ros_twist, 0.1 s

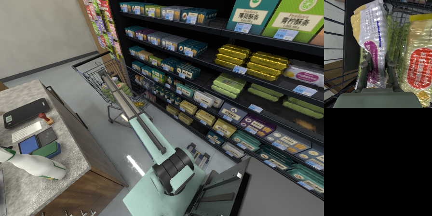R 1149 -266 706, 39 -28 -88, -89 -36 -28, 25. Base. Camera 8 112 1460, 45 -49 -75, -74 -67 0

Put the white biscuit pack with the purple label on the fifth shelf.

twist: {linear: {x: 0.002, y: -0.001, z: 0.014}, angular: {x: 0.00, y: 0.00, z: 0.00}}
gripper: {position: 0.023}
cmd_vel: {linear: {x: 0.000, y: 0.000}, angular: {z: 0.00}}
